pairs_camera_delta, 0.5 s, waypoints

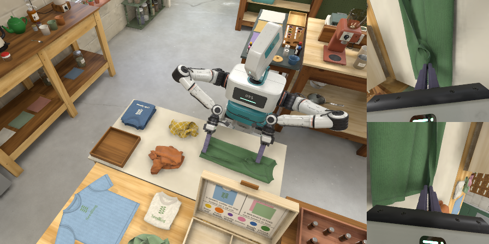R 129 174 1406, -27 96 12, -27 4 -96, 5. L 438 225 1353, -22 93 29, 31 -21 93, 4. Base. Camera 2018, 0 -64 -76

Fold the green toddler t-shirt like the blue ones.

R: position x=+0 y=+0 z=+0 grip=+13 | L: position x=+0 y=+0 z=+0 grip=+14 | base forward=+0 left=+0 turn_left=+0.0
